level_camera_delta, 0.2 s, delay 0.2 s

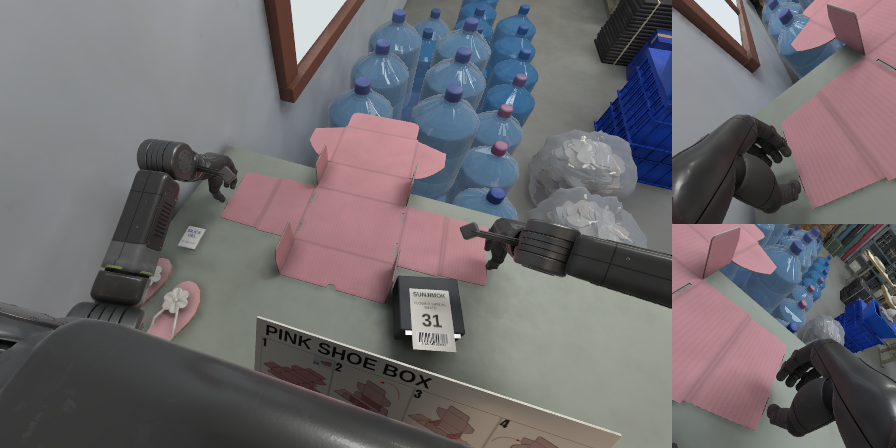R 332 605 320, 3 100 -6, 33 4 94, 30, tips 15 24 124, 21 70 125, 4 70 125, -12 70 122, -27 72 109. L -272 607 502, -5 100 -2, -25 -4 -97, 30, tips 15 -24 124, 21 -70 125, 4 -70 125, -13 -70 122, -28 -72 109. Base. Head 17 56. Camera 666, 0 83 55, 100 0 0

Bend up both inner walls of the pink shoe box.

R526517483496505499501t500500500i500500500l500500500 L468516501498495503501t500499500i500499500m500500499r500500500l501500500 B500500500
